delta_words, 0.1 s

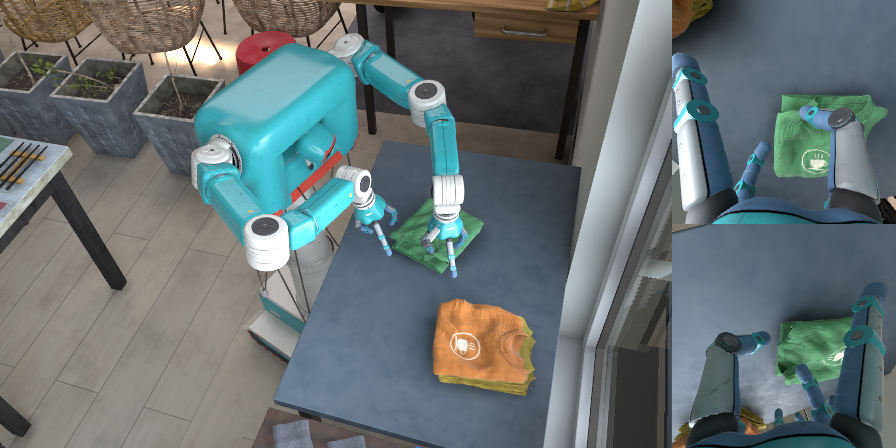R -28 1257 1114, 25 96 14, 94 -28 18, 44, tips 0 -29 123, 92 0 112, 0 29 123, -96 0 109. L 129 1261 1030, -3 100 3, -99 -2 -14, 50, tips 0 32 124, 96 0 109, 0 -31 123, -96 0 109. Base. Camera 1369, -9 74 67, 99 12 0

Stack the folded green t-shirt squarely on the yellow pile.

R right 6 away 11 tipnear 1 cw 7 tipleft 2t500500501i504500496m500500500r499500499 L right 6 down 1 away 5 cw 6 tipleft 1 close 1t500500500i501500500m500500500r499500500 B500500500
